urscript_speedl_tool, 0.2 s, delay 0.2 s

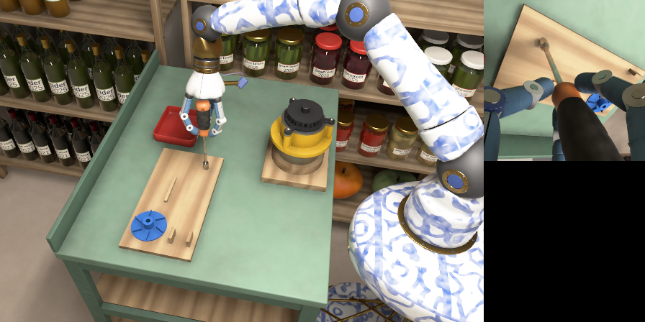R -69 727 773, -5 95 -30, -20 -30 -93, 25, tips 0 -20 146, 21 7 145, -18 7 146. Base. Camera 879, 2 73 68, 100 -3 0

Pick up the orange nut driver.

speedl(in_tool([0.003, 0.002, -0.012, 0.44, 0.00, 0.01]), a=5)
rq_move(211)
set_thumb([0.000, 0.000, 0.000])
set_index([0.000, 0.000, 0.000])
set_middle([0.000, 0.000, 0.000])
set_base([0.000, 0.000, 0.00])
